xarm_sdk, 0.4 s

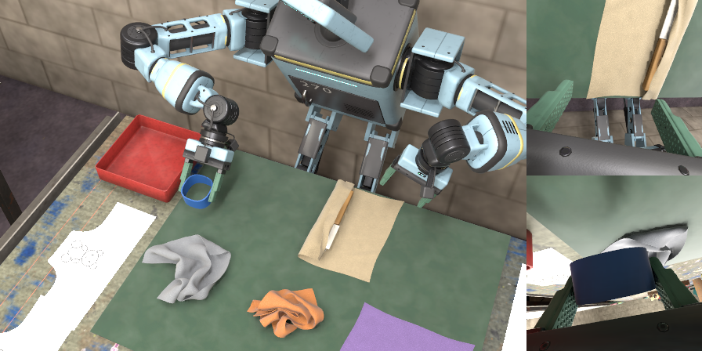R 578 -168 936, 74 2 -67, -1 100 3, 73. L 418 294 998, -1 -34 -94, 0 -94 34, 90. Base. Camera 1398 460 2158, -58 -31 -75, -44 90 -3
right.set_servo_cartesian([577.9, -168.2, 936.2, 177.6, 48.1, 178.5])
right.set_gripper_position(566)
left.set_servo_cartesian([417.6, 294.2, 998.3, 160.2, 0.8, -0.2])
left.set_gripper_position(693)
base.move(0.0, 0.0, 0.0)

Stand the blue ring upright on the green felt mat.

right.set_servo_cartesian([571.0, -171.3, 964.9, 179.0, 39.6, 173.7])
right.set_gripper_position(529)
left.set_servo_cartesian([417.6, 294.0, 998.5, 160.2, 0.8, -0.2])
